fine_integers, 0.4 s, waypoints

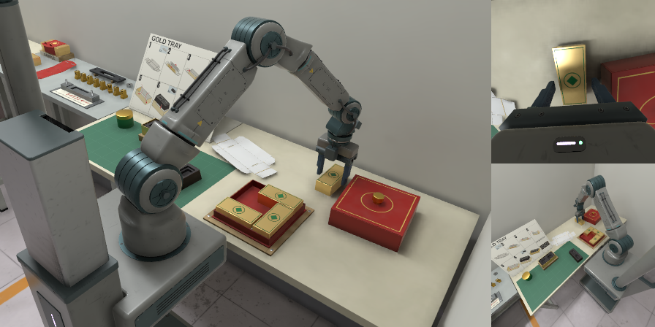R 596 -181 40, -1 0 -100, -1 -100 0, 72. Base. Camera -400 -596 777, 67 49 -56, 61 -79 3
59589,-18126,3968,-31394,199,125,7179,0,0,0

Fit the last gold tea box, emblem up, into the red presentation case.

59620,-18125,4315,-31396,195,127,4678,7,0,-1
